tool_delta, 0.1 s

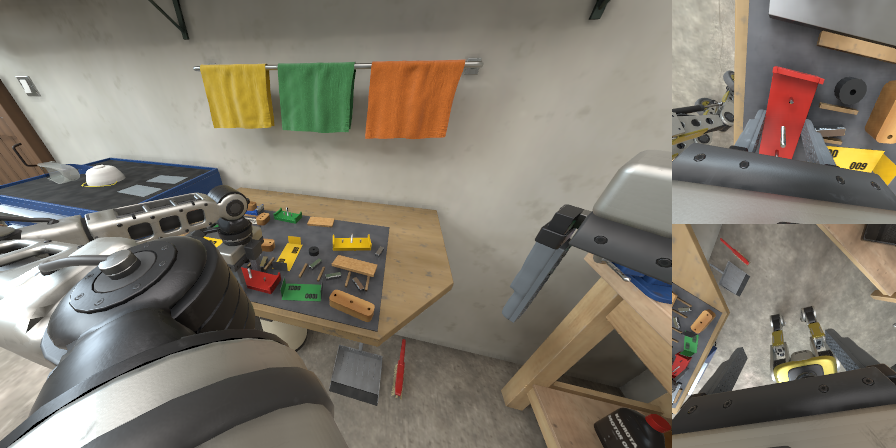R 181 151 68, 0 100 0, 56 0 -83, 110. L -218 415 406, 0 100 0, 29 0 96, 49. Base. Head 56 32. Camera 433, 0 54 84, 100 0 0

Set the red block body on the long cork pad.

L503500482500500500492 B500500500
